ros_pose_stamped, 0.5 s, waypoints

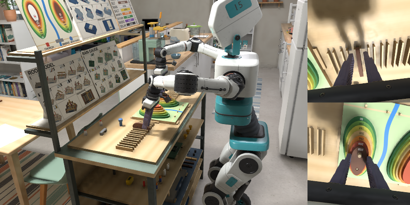R 489 -94 970, 0 1 -100, 4 100 1, 40. L 472 266 917, 26 -1 -97, 6 100 0, 26. Base. Camera 8 1482 1574, 30 -88 -38, -95 -31 -4
right_pose: {position: {x: 0.4893, y: -0.0938, z: 0.9703}, orientation: {x: 0.022, y: 1.000, z: 0.003, w: 0.000}}
right_gripper: {position: 0.0396}
left_pose: {position: {x: 0.4718, y: 0.2665, z: 0.9168}, orientation: {x: 0.031, y: 0.991, z: -0.002, w: 0.130}}
left_gripper: {position: 0.0263}
base: {forward: 0.0000, left: 0.0000, turn_left: 0.000}

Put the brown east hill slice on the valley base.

right_pose: {position: {x: 0.4893, y: -0.0937, z: 0.9670}, orientation: {x: 0.022, y: 1.000, z: -0.001, w: 0.000}}
right_gripper: {position: 0.0517}
left_pose: {position: {x: 0.4726, y: 0.2658, z: 0.9157}, orientation: {x: 0.034, y: 0.991, z: -0.002, w: 0.130}}
left_gripper: {position: 0.0003}
base: {forward: 0.0001, left: 0.0000, turn_left: 0.000}
